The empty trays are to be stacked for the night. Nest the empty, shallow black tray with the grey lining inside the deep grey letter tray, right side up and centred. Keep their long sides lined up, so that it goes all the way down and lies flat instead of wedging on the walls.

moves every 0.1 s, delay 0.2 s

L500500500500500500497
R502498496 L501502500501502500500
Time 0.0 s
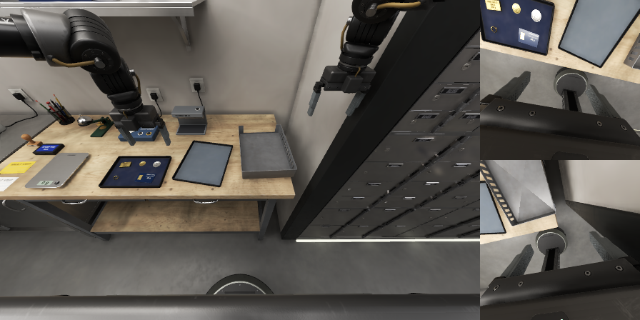C548 R569570359500600500600500500110e596494302 L424593351500600500600500500110e387508303

R506494489 L503504500501505499491
R510489479 L505508501502510499500
R514485471 L508512501504515498492
R517483467e523485471 L511517501505520498500
R517484467e519483468 L512520502506524498490
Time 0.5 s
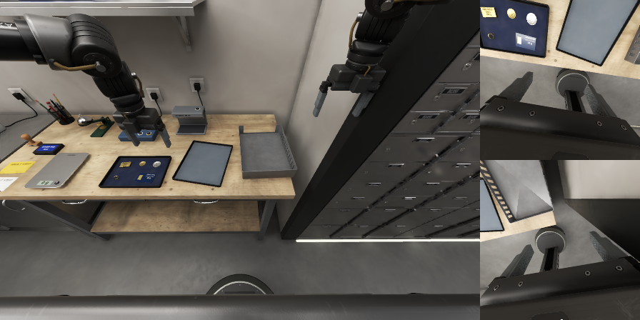C548 R573566352500600500600500500110e603491296 L426596351502600503599499487093e386510303

R514486472e515486472 L513522503506527497500
R510490480 L513524504506528496491
R505494489 L514525504507528496500
R502499496 L514524504507528497491
L515523503506528496500e497514504
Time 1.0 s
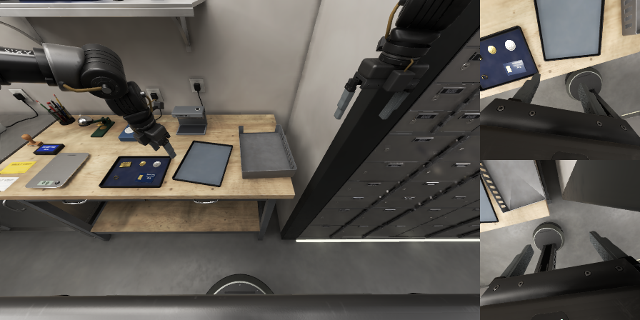C548 R579560340500600500600500500110e610486284 L433608353511599511582498443074e383517306

R500500500 L516524502505529495491e496518505
L516524501504529494500e494523505
L515524501503528493491e496523506
L515524501502528492500e499523507
L516524501502529492491e500526508
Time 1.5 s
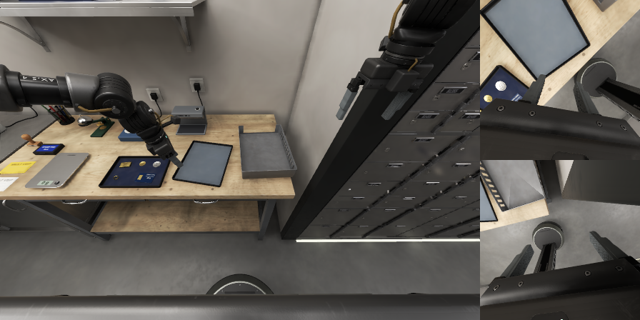C548 R579560339500600500600500500110e610486284 L441620354525596510543498410047e381527309

L515523500502528493500e503526509
L515522500502527493494
L513521499502524494500
L510521499502520495500
L507525499502514496500
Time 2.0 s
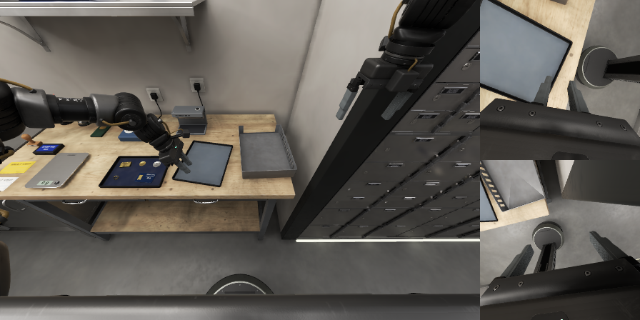C548 R579560339500600500600500500110e610486284 L448632354539592497496498400032e384538314

L503531500501507498500
L501533500
L500530500500501500500
L500521500
L500509500
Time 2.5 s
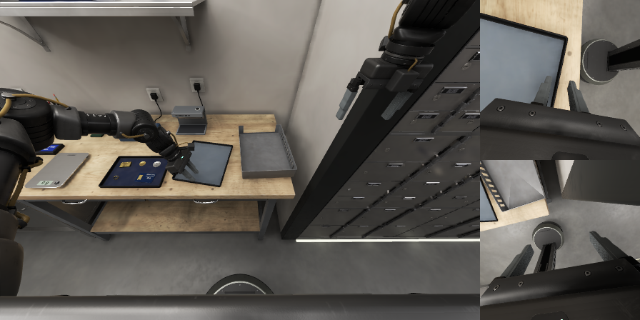C548 R579560339500600500600500500110e610486284 L450647354542591492482500402032e388549317

hold
hold
hold
hold
L500507500
L500514500
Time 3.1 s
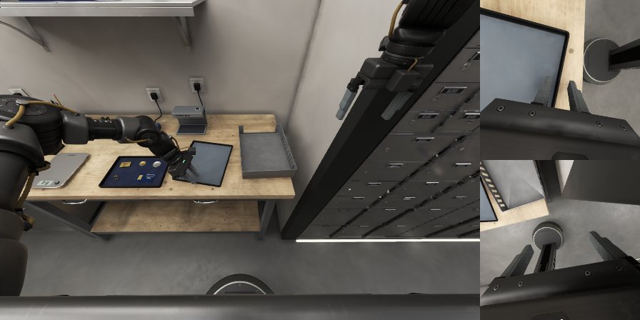C548 R579560339500600500600500500110e610486284 L450650354542591492482500402032e389551317

L500517499
L500515500
L500510500
hold
hold
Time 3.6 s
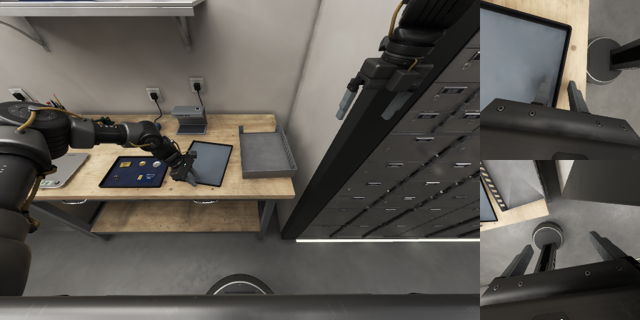C548 R579560339500600500600500500110e610486284 L450656354542591492481500402032e390556318

hold
L500500500500500500468
hold
hold
hold
hold
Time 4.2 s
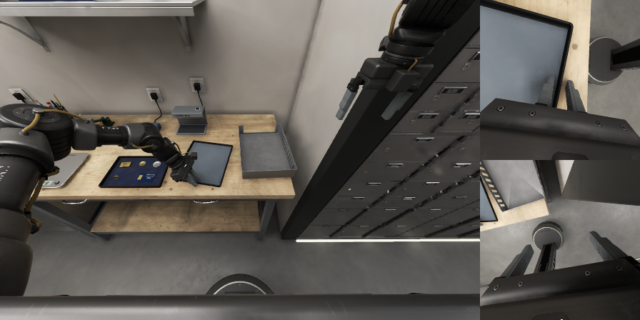C548 R579560339500600500600500500110e610486284 L450657354542591492482500402009e390556318

hold
L500494499498500500500
L499484499495500501500
L500470498491500502500
L500457496487500502500
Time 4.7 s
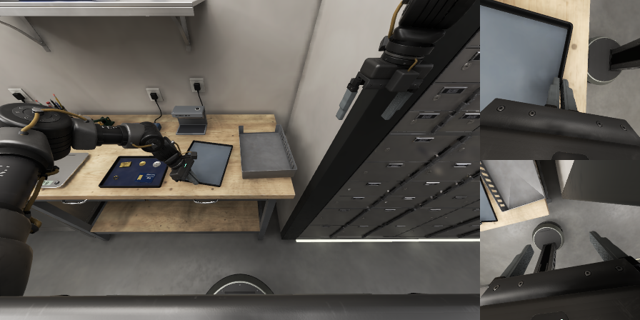C548 R579560339500600500600500500110e610486284 L450654353541591489482496402005e391554318

L499448491485500503500
L497444484483500503500
L496445477483500503500
L495447471483500503500e504465496
L494450466483500503500e505467495
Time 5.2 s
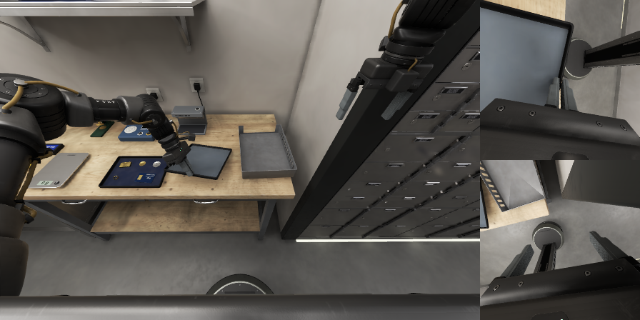C548 R579560339500600500600500500110e610486284 L449629347536586464483468407005e396539320

L493451463482501503500
L494452463482501503500
L494452464482500503500
L495450471486500502500
L497446481491500501500
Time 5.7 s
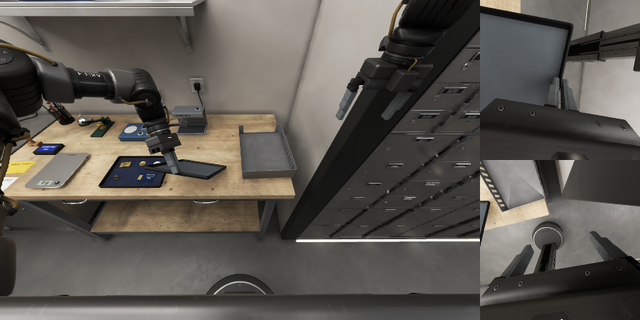C548 R579560339500600500600500500110e610486284 L446605329531572438486439422006e398524317

L505445492495500500500
L516449500e522462490
L531462506500499500500e523474495
L545479511501497500500e519496504
L553493514501496500500e519513513
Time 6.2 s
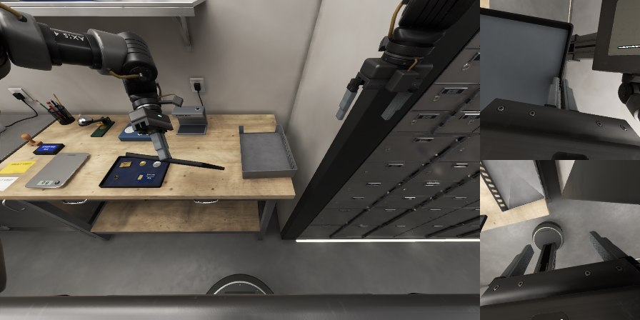C548 R580560339500600500600500500110e610486284 L451580325531566432488432428006e407507313

L554499515501496499500e522518516
L555500515501496499500e526519516
L556500514501495499500e531518514
L557500514501495500500e535516512
L557501514501495500500e540514510
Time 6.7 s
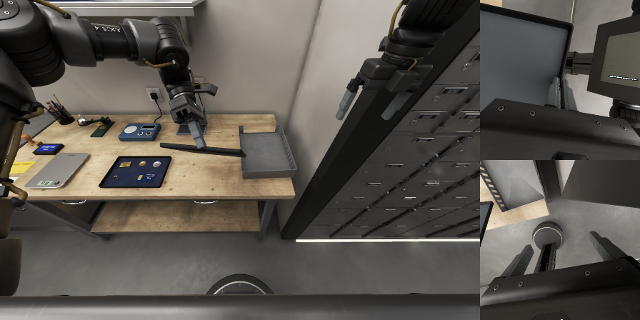C548 R579560339500600500600500500110e610486284 L479578332536566434493432427005e421515320

L556501514501496499500e544512507
L556501514501496499500e548512504
L555501514501496499500e551511500
L556500515501495500500e554512498
L556500514501495500500
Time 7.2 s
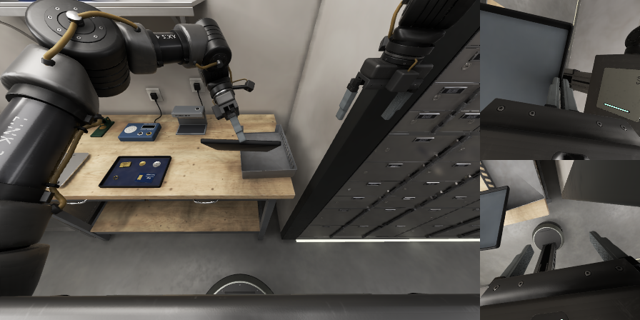C548 R579560339500600500600500500110e610486284 L508579339540566437498432427005e445520322

L554500514501496499500
L547501512501496499500e541518492
L538501510e528516494
L523500508e515511497
L509500505501498499500e506506499
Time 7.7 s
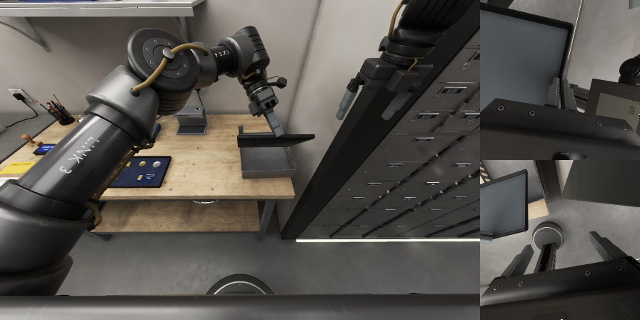C548 R579560339500600500600500500110e610486284 L533579345544566439503431427005e469529319

hold
hold
L499499500502500500500
L500499500
hold
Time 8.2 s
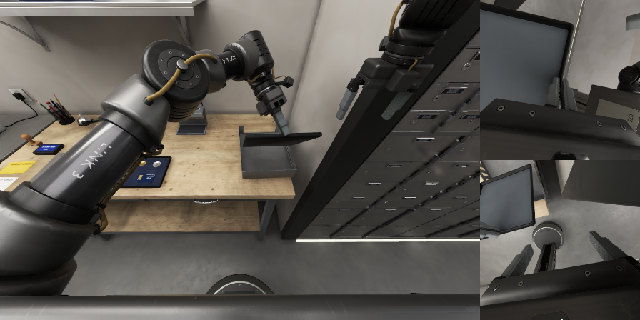C548 R579560339500600500600500500110e610486284 L536580346545566440503432427005e471530319

hold
L499508500
L500518500501500501500e493506505
L500526499e489509507
L500528500501499501500e492512507
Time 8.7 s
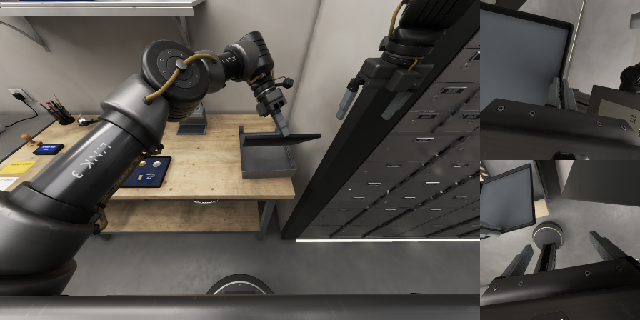C548 R579560339500600500600500500110e610486284 L536583346545567440504432427005e470532319

L500531500501499500500e496516505
L500532500e499518504
L500532500e499518503
L500531500503500500500
L499530501508500501500
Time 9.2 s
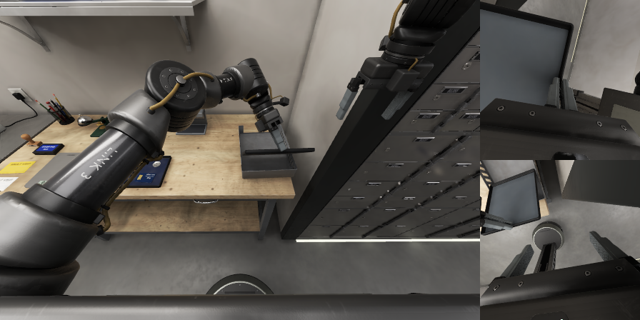C548 R579560339500600500600500500110e610486284 L536600346545567441504432427005e468540322

L499529501513500501500
L499530504517500501500
L499532509519500501500
L498533520519500501500
L498533530518500501500
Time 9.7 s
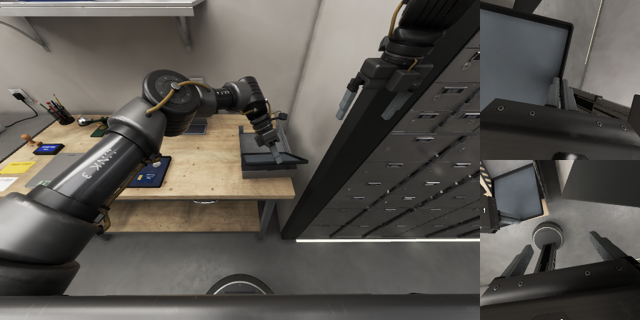C548 R579560339500600500600500500110e610486284 L536616348544579457505450414005e463543324

L498532537517500501500
L499532538516500501500
L499533534516499501500
L499535528517499501500
L499537517517500500500
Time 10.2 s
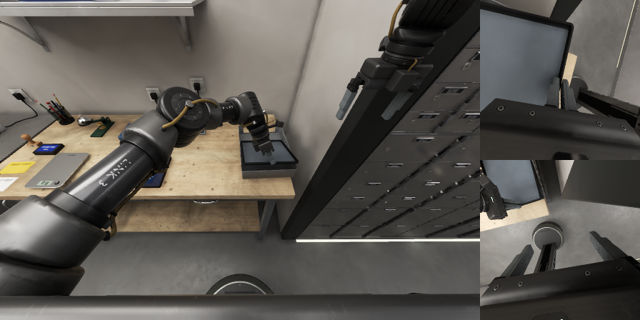C548 R579560339500600500600500500110e610486284 L535634365543588481505476403005e469553322

L499537507516500500500
L500531501512500500500
L500524500508500500500e495518501
L500519499
L500515499
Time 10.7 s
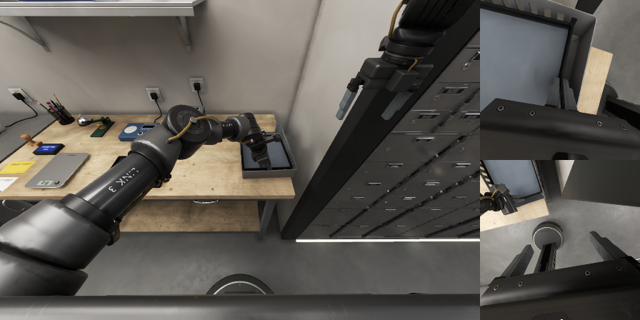C548 R579560339500600500600500500110e610486284 L535651369543590501505499400005e466562323

L500508500
hold
hold
L499500500499499500510
L500499500
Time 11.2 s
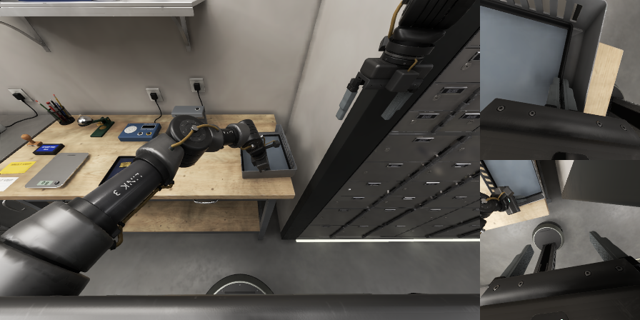C548 R579560339500600500600500500110e610486284 L535655369542590503505500400005e467566322

hold
L500499500500500500500
L499498500
L499489500
L500477500
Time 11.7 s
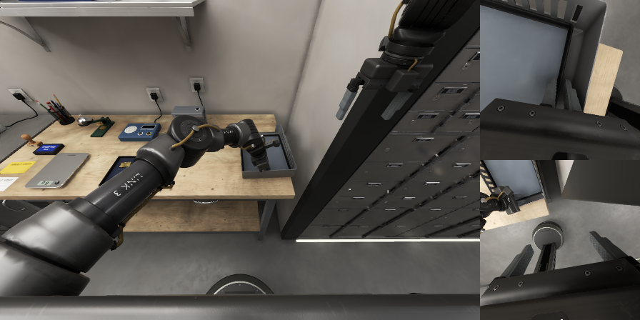C548 R579560339500600500600500500110e610486284 L535655369542591502506500400015e467566322

L500464499
L499457498500500500532
L495454494
L493454490500500500540e477460506
L490456486500501500540e475461504
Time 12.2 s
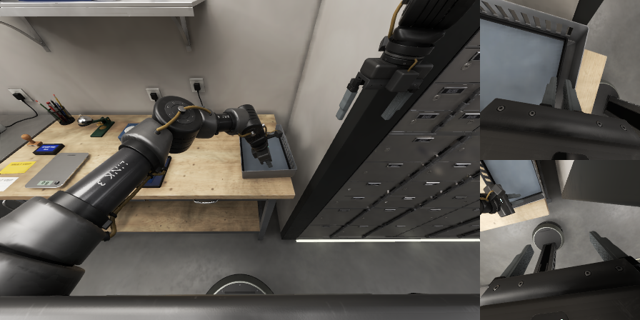C548 R579560339500600500600500500110e610486284 L535637368542591503506500400015e461552325

L488460484500501500540e476466502
L490468486499500500540e480473500
L492476490499500500540
L496487494499500500537
hold
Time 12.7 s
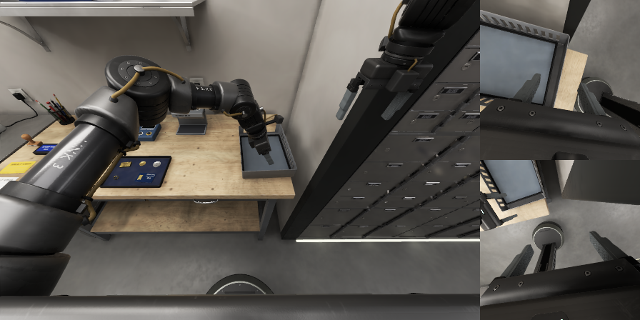C548 R579560339500600500600500500110e610486284 L530618362542591503506500400088e450535326

hold
hold
hold
hold
hold
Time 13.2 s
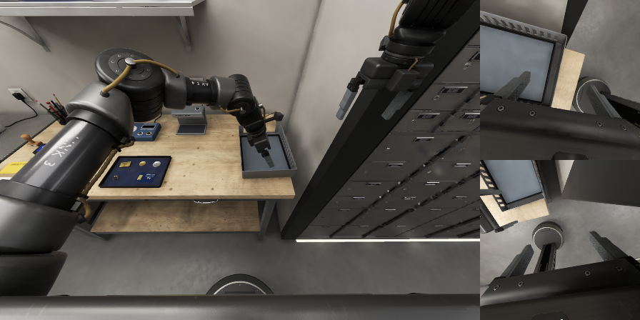C548 R579560339500600500600500500110e610486284 L529617361542591502506500400110e449534326

hold
hold
hold
hold
hold
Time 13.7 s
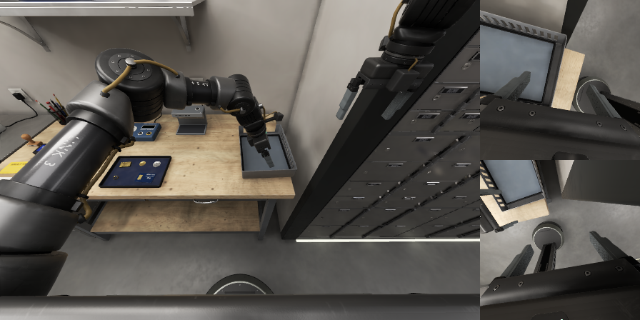C548 R579560339500600500600500500110e610486284 L529617361542591502506500400110e449534326

done
